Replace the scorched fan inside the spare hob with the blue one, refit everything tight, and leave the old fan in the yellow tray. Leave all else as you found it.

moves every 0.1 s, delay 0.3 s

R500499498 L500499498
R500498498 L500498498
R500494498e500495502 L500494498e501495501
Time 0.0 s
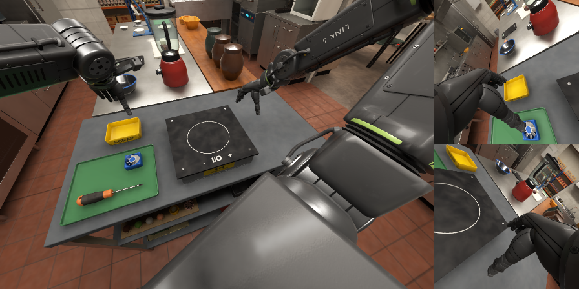C553 R529585362500600500436500577081t513490603i518589604m503590605r489590602l476588586e576492298 L428570344500600500564500423080t513510603i518411604m503410605r489410602l476412586e415516255 E460552

R500487499e499489502 L500487498e500489501
R500480499e499481502 L500480498e500482501
R500474499e500476501 L500474498e500477501
R500468498e501473499 L500468498e501473501
R500465498e501471498 L500465499e501471501
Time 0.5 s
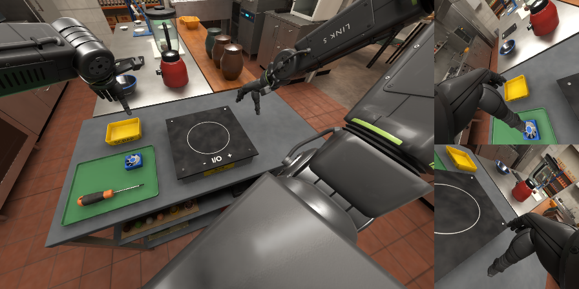C553 R529585362500600500436500577081t513490603i518589604m503590605r489590602l476588586e576492298 L428570344500600500564500423080t513510603i518411604m503410605r489410602l476412586e415516255 E460552

R500467498e500471499 L500467499e501471501
R500469499e500472501 L500470498e501472501
R500470499e500472501 L499471498e501473501
R500470499e500472501 L499471498e500473501
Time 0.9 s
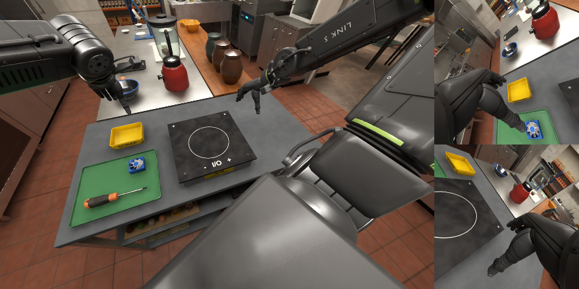C553 R529584362500600500436500577081t513490603i518589604m503590605r489590602l476588586e576491297 L428569344500600500564500424080t513510603i518411604m503410605r489410602l476412586e415516255 E460552

R500472498e499472502 L500472498e500473501
R500472498e499472502 L500472498e501473501
R500471498e500473502 L500471498e501473501
R500470498e500473501 L500470498e501473501
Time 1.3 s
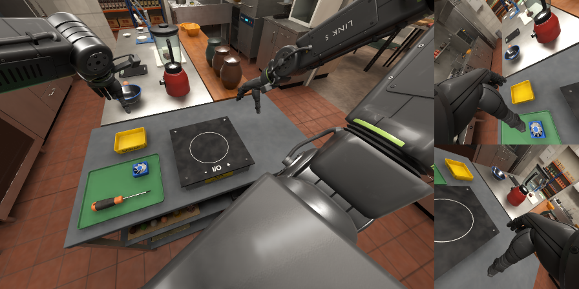C553 R529583362500600500436500577081t513490603i518589604m503590605r489590602l476588586e576491297 L428568344500600500564500424080t513510603i518411604m503410605r489410602l476412586e415516255 E460552

R500472498e500473502 L500472498e501474501
R500473498e499473503 L500473498e500474501
R500472498e499473503 L500473498e501473501
R500471499e499472502 L500472499e501473501
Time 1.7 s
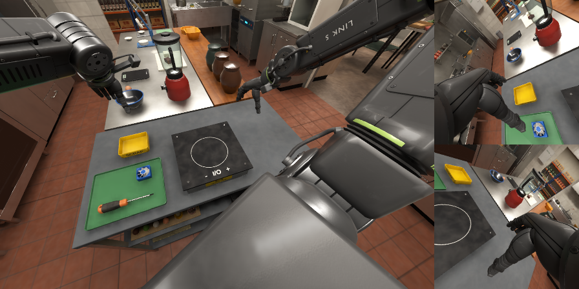C553 R529583362500600500436500577081t513490603i518589604m503590605r489590602l476588586e576491297 L428568344500600500564500423080t513510603i518411604m503410605r489410602l476412586e415516255 E460552

R500471499e500473502 L500471498e501473501
R500471498e500473502 L500471498e500474501
R500472498e499473503 L500472498e500474501
R500476498e498473505 L500476498e500475502
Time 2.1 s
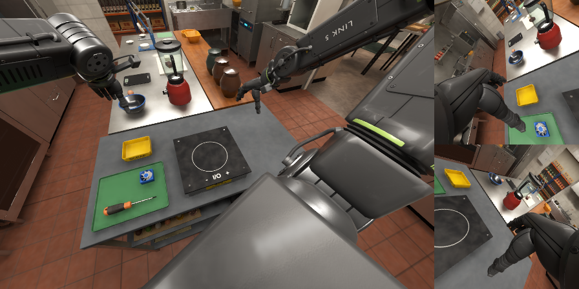C553 R529584362500600500436500577081t513490603i518589604m503590605r489590602l476588586e576491297 L428568344500600500564500423080t513510603i518411604m503410605r489410602l476412586e415516255 E460552

R500482498e498478507 L500482498e500479502
R500489498 L500489498e500487502
Le501494501
hold
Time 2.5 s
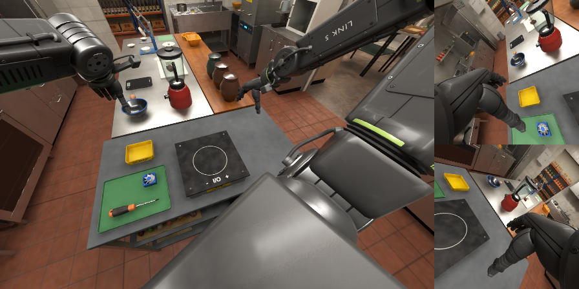C553 R530584362500600500436500577081t513490603i518589604m503590605r489590602l476588586e576491297 L428569344500600500564500424080t513510603i518411604m503410605r489410602l476412586e415516255 E460552

hold
hold
hold
hold
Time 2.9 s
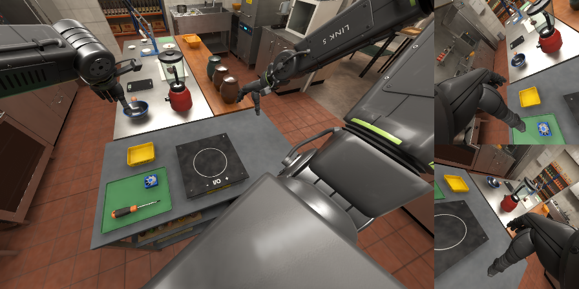C553 R530586362500600500436500577081t513490603i518589604m503590605r489590602l476588586e576492298 L428570344500600500564500423080t513510603i518411604m503410605r489410602l476412586e415516255 E460552

E505500
E525500
E557499
E590499
